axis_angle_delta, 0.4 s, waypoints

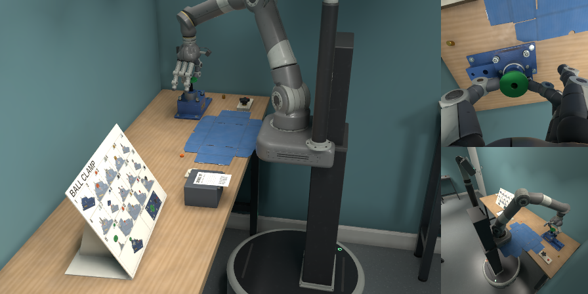R 539 -307 154, -1 1 -100, 22 97 1, 48, tips 0 -38 161, 30 94 177, 0 34 161, -30 99 175. Base. Camera -110 1823 953, 21 -87 -45, -97 -23 -1

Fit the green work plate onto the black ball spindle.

position: -0.1 0.0 -0.8; rotation: 0.61 0.75 0.24 0.1; gripper: 3.3; thumb: 0.0 1.2 -0.4; index: 0.0 0.0 0.0; middle: 0.0 -1.6 -0.5; ring: 0.0 0.0 0.0
base: 0.0 0.0 0.0
